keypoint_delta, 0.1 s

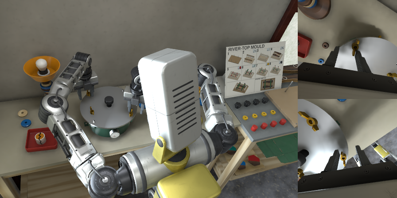R 30 851 765, 0 100 0, 99 0 -17, 46. L -209 850 834, -1 100 1, 87 0 49, 46. Base. Camera 1769, 8 71 70, 99 -11 0

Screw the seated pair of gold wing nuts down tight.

R523498494500501497501501505 L478499490499500502503500495 B500500500
